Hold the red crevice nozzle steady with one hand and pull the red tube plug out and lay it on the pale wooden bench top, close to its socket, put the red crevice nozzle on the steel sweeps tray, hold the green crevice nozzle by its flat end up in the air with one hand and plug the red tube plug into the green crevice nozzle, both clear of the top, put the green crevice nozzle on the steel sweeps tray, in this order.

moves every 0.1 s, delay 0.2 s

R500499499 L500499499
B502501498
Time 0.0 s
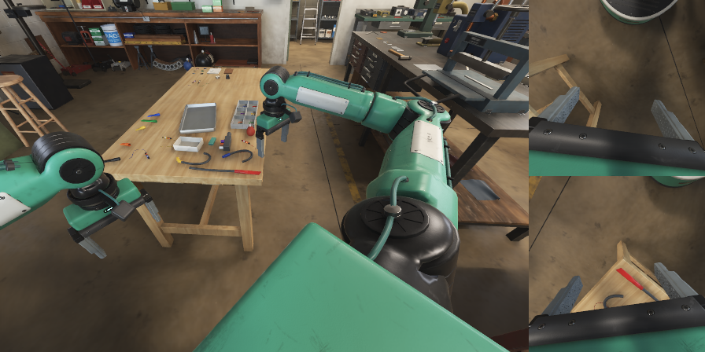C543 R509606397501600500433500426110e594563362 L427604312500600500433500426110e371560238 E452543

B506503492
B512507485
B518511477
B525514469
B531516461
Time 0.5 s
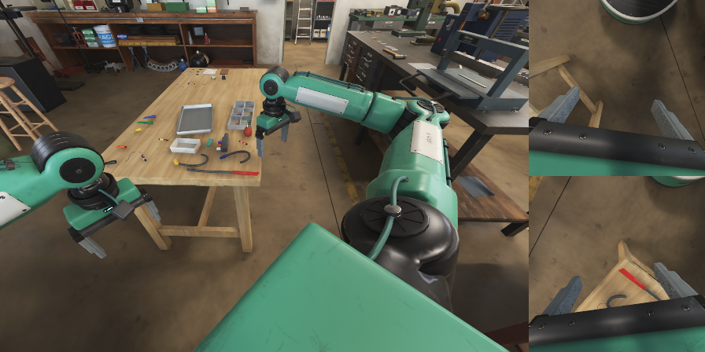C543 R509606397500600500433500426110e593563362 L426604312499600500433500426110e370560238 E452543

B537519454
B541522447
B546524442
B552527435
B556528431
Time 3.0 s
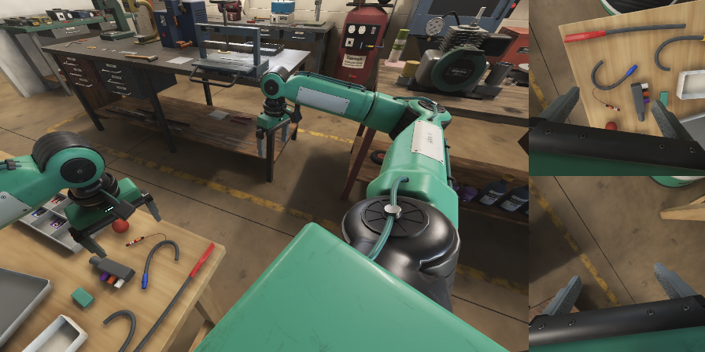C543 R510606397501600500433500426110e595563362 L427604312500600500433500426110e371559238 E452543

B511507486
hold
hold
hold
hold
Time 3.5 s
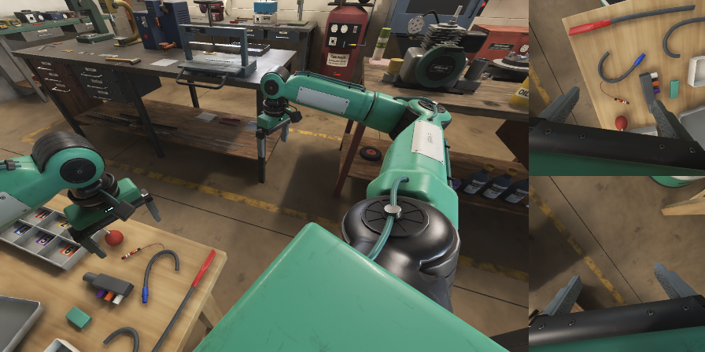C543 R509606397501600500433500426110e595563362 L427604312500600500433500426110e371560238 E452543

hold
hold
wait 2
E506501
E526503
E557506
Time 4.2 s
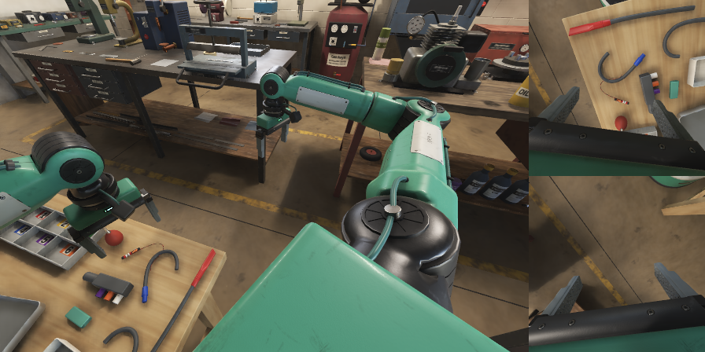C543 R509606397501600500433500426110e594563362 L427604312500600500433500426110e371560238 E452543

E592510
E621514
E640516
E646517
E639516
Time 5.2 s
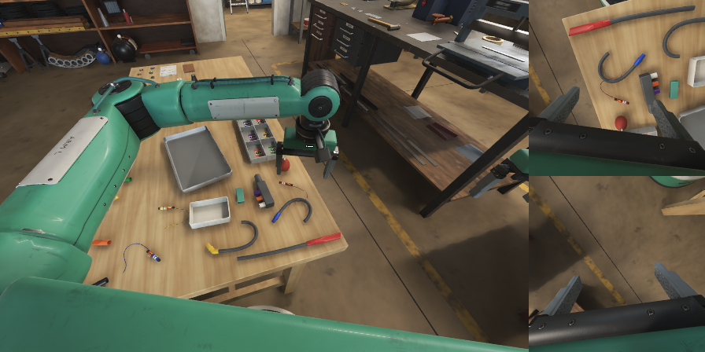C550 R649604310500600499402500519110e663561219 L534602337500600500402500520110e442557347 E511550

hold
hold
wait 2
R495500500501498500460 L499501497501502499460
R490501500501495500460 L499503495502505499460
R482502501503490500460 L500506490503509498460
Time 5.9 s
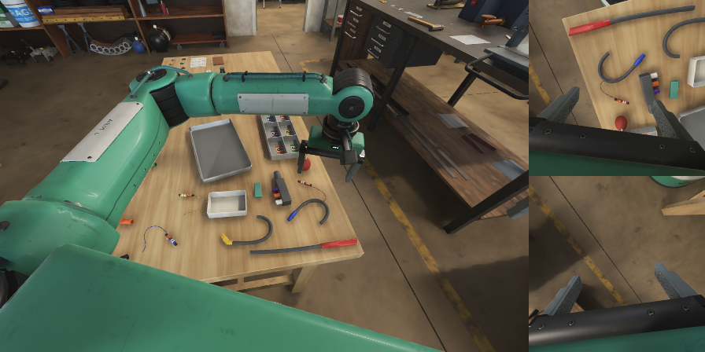C550 R652603303500600499403500524110e662561211 L539602336500600500403500525110e448557350 E514550

R476503503504486501460 L501509486504512496460
R471505503505483501468 L501512482506515495465
R468505503505482501500 L500513482507517495500
R467505503505481501500 L501513481506517495500
R467505503505481501500 L501513481506517495500
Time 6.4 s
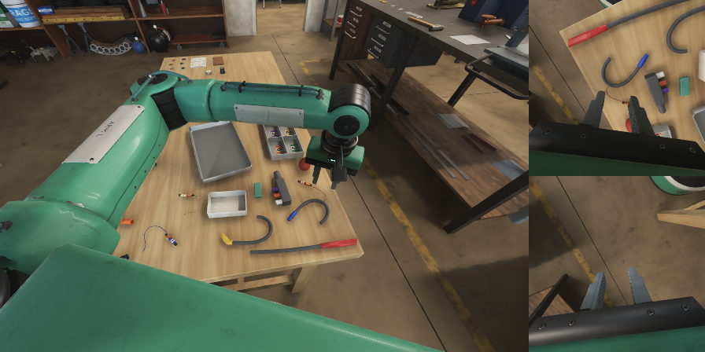C550 R642606304498600505400498502033e662561211 L540607329506600508410502544032e447560350 E514550

R468505503505482501500 L501513481506517495500
R467506503506481501500 L501513480506518495500
R467505503505481501500 L501513481506517495500
R467505503505481502500 L502514482506517494500
R467505503505481503500 L502515483506517494500
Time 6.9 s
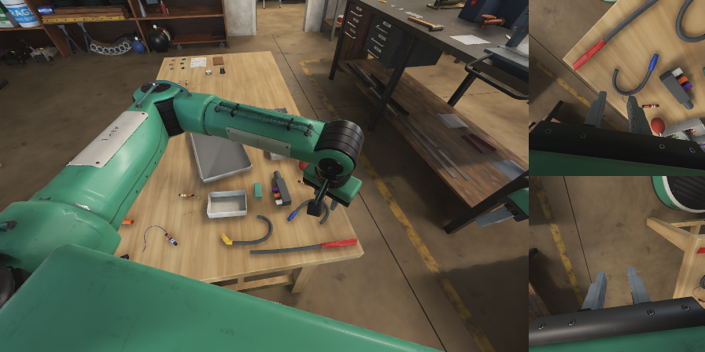C550 R625609306494599513405498468033e662563213 L541614320518597515429503570032e446565350 E514550

R466506503505481503500 L501516483506517494500e497507499
R466506502504481503500 L501516484505517494500e494509499
R467505502504482503500 L501517485504518494500
R466505502504482503500 L501519488504518493500
R466505502504481503500 L501520490503517493500
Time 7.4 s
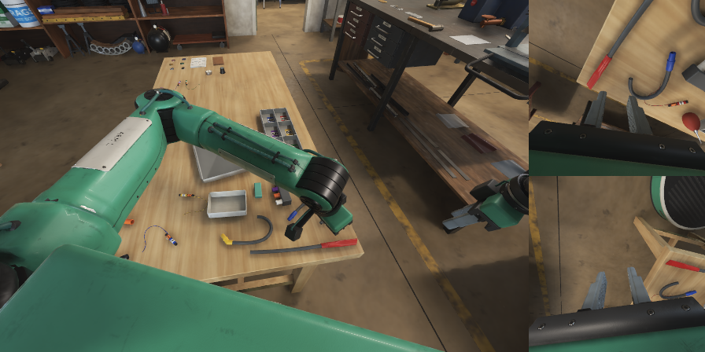C550 R608613308483597517422498438033e662566218 L542622311533593516454501589032e443570350 E514550

R466506502503481504500 L501520491503516493500
R467506501503481504500e498509518 L501518492502514494500
R467506501503481504500e498509519 L501513493501511495500
R467506501503482505500 L500508496501507497500
R468507501502482505500
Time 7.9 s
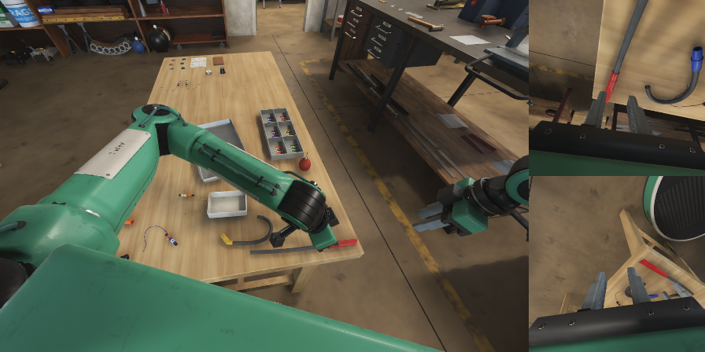C550 R591616309472595515447498415033e661571227 L543633307547588509481500598032e437578348 E514550

R470509501502481504500 L499500499500501499500
R471511500503481504500
R473513500502481505500
R476516499502481505500
R479519499501482505500
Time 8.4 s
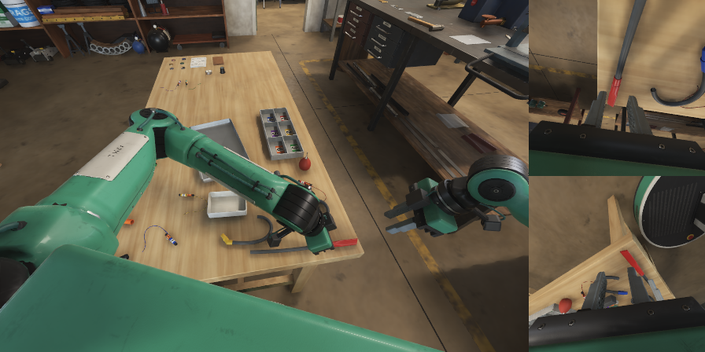C550 R576621310460591508479499402033e659579237 L543634306550587507486500599032e436578348 E514550

R483522499501483505500
R487522498500484505500
R491517498500488503500
R494511499501493501500
R497504499501497500500
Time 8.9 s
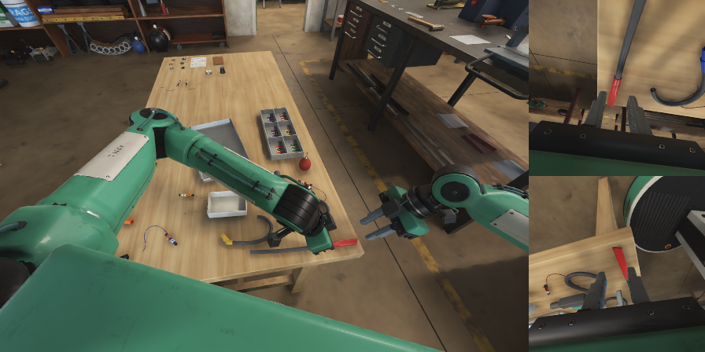C550 R567632309451587494510499401033e655587243 L543634306550587507485500599032e436578348 E514550

R499501499500499500500
hold
hold
hold
hold
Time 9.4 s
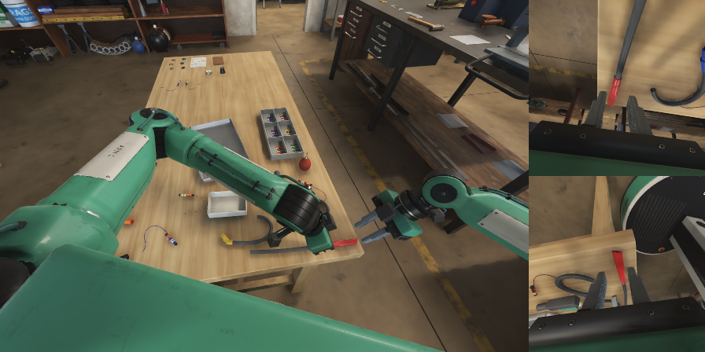C550 R566634309451587493515500401033e655587244 L543634306550587507486500599032e436578348 E514550

R498498499
L498499499
hold
L499499499
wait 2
R498503499 L498505498
R496507498 L498512498500501500500
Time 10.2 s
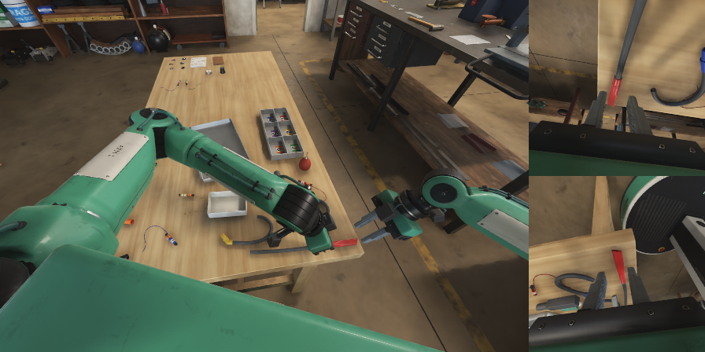C550 R566634309451587493515500401033e655587244 L543634306550587507485500599032e436578348 E514550

R494513496 L498517498
R493517495 L498518498500501500500e498508498
R495517496 L498516498
R497514498500501500500 L499512499
R498511499 L499507499
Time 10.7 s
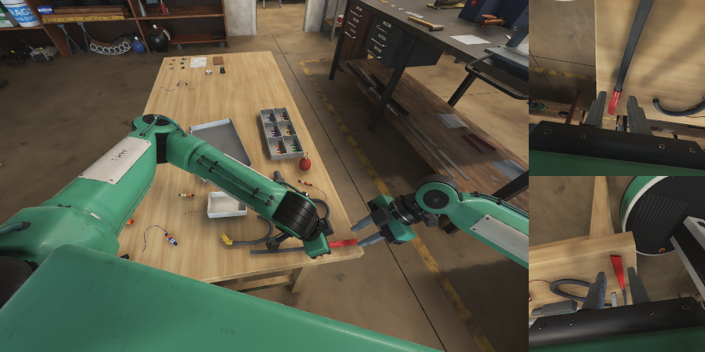C550 R564640308451587493515500401033e654590243 L543641305550587506487500599032e436583347 E514550

R499509499
hold
hold
R498499499500500500468 L499500499500500500468
hold
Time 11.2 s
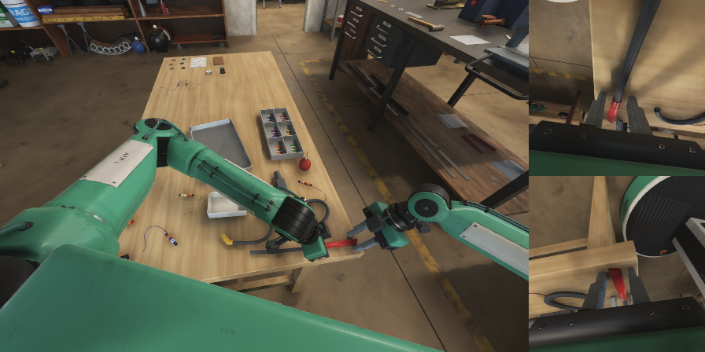C550 R564645308451587493514500401033e653592243 L543644305550587507487500599032e436584346 E514550

hold
hold
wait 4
L496499499
L491499498
L487499498
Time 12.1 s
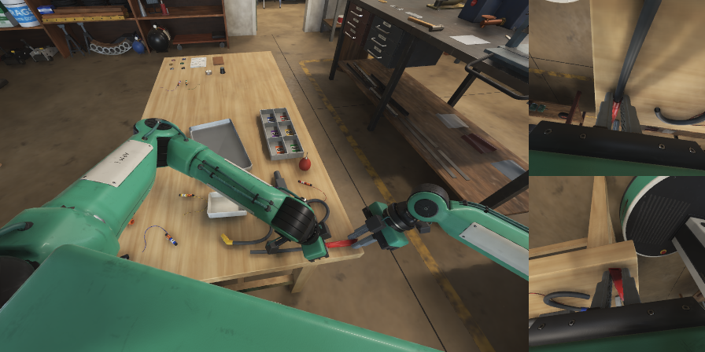C550 R564645307450587493514500401016e653592243 L543644305550587507487500599012e435584346 E514550

L484499498
L486500498
R501499500 L491500498
L495501499
hold
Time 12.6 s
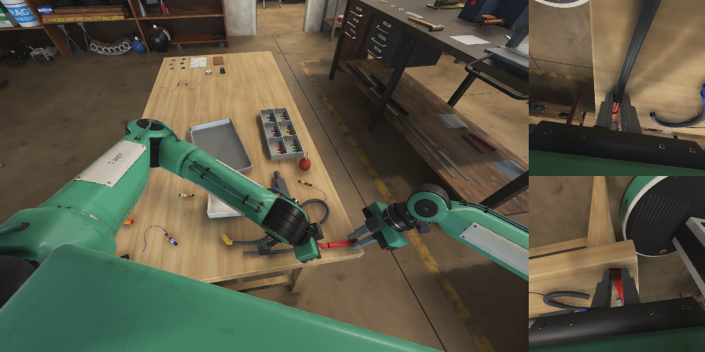C550 R564645307450587493514500401016e653592243 L537644304550586506487500599012e430584346 E514550

hold
hold
L499499500500500500500
hold
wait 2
L500499499500500500520
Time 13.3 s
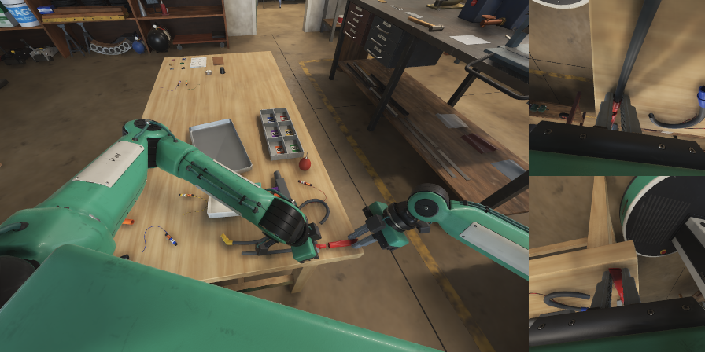C550 R564645308450587493514500401016e653592243 L537644304550586506487500599012e429584346 E514550

hold
L499499499
hold
hold
hold
hold
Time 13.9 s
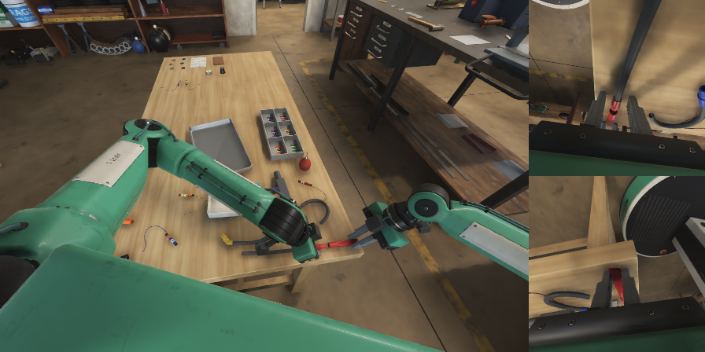C550 R564645308450587493514500401016e653592243 L537644304550587506487500599032e430584346 E514550

R499495500 L499495500
R498487500 L498489500500499500500
R496473502500501500500 L495477502500495502500
R493460505500503500500 L492466503499489504500
R485454511500505500500 L488462505497484505500
R477456517500506500500 L485464507497482505500e501477505
R468464526500506500500 L479470510496481505500e494478503
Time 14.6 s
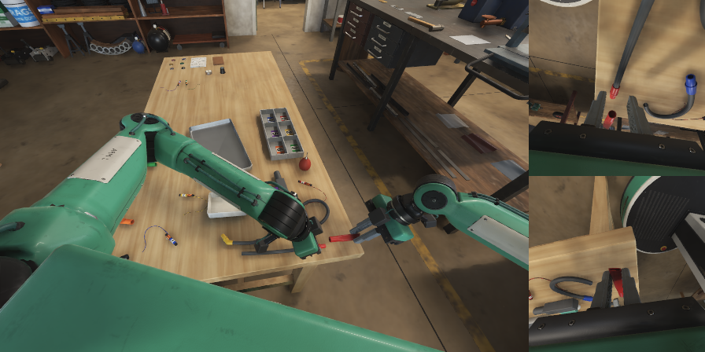C550 R562633309450587494511500401016e653589247 L535633305546588510477501597032e431578348 E514550

R460475532500506500500 L475478511496481505500e486483502
R456486535500507500500 L470485513495482504500
R455491536501507500500 L467488514495482504500
R455495536501506500500 L465492514495482504500
R455497536501506500500e463502545 L464494515495481504500
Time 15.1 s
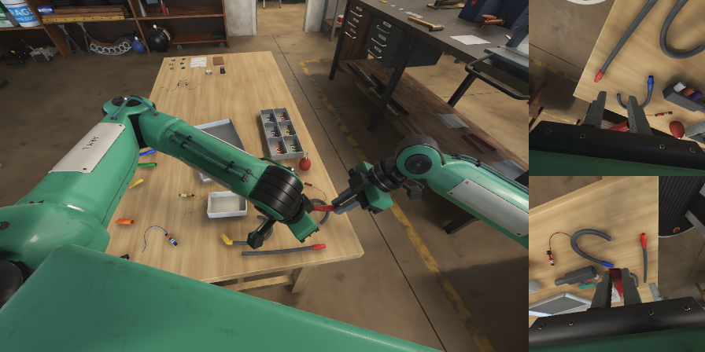C551 R544619324450587500499499400016e641590271 L522621311533593517446505584032e422569347 E514550

R455499537500506500500e462501542 L462497516494481504500
R455499537501506500500e460501539 L461498516494482504500
R455500536501506500500e458501536 L461499516494482504500
R456500537501506500500e457499533 L460499517494482504500
R456500537501506500500e455498531 L460500517494481504500
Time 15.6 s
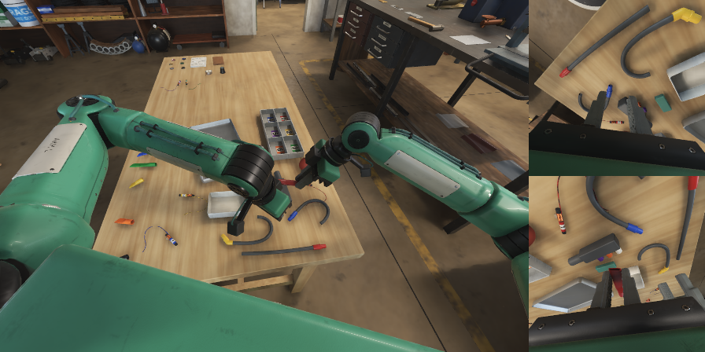C551 R521618344451587505489500401016e621591293 L503619319522596516421508561032e403567342 E514550

R456499537501506500500e454497528 L460500516495481503500
R456499537501507500500e453495526 L462500515495482503500
R456500537501507501500e452494523 L465499514495484503500
R457500537501506501500 L473499511496487503500
R457501537501506500500 L482499507497491502500
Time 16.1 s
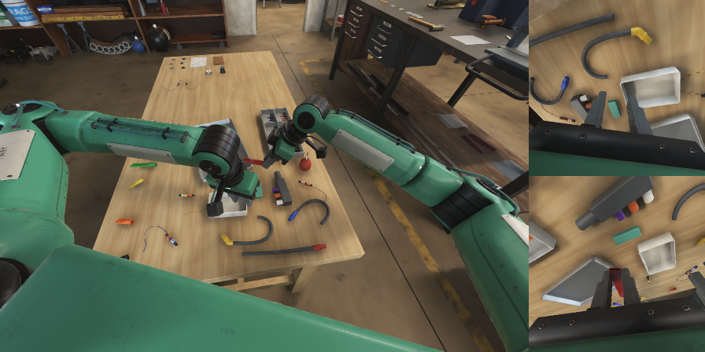C551 R497618363452587510478500402016e597589308 L483619328512599511405508530032e384565331 E514550

R457503537501506500500 L491500503
R457504537501507500500 L497499501500498501500
R460511535501507500500 L500499499
R463519532501507500500
R472526514501506500500
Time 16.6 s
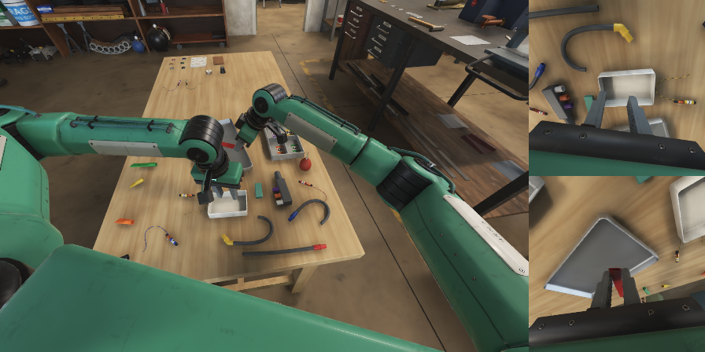C551 R475620383453587515468499405016e568584315 L477619331508599508402506519032e380564328 E514550

R482529490e489514495
R494523478501502501500e508517495
R499513479e511512496
R500505486
R500502493
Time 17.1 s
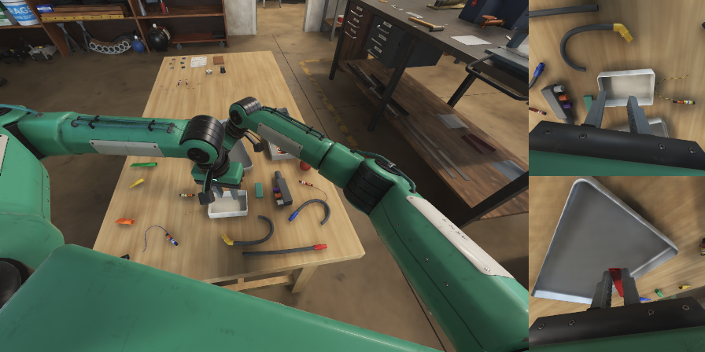C551 R464632383454587519461500408016e562589314 L477619331508599509402506519032e380564328 E514550

R500499498
hold
hold
hold
L501499499
R502498499 L502499499
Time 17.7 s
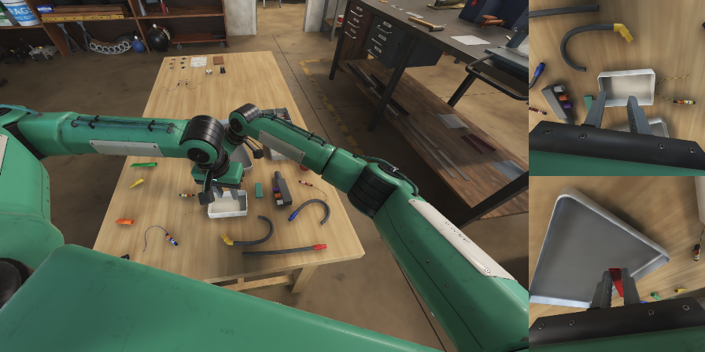C551 R463633381454587519461500408016e562590314 L477619331508599509402506519032e380564328 E514550

hold
R502499498 L502499499
R501499498
hold
R500501499
R499507499501501500500
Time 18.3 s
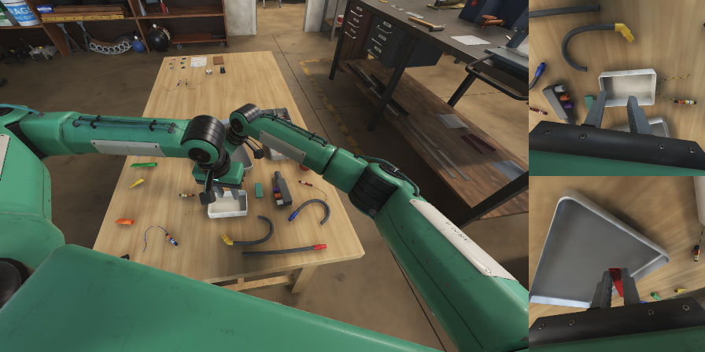C551 R464633381454587519461500408016e563590314 L477619331508599509402506519032e381564328 E514550

R498514498501501501500
R497519498501501501500
R498520498501501501500
R499517499
R501512499
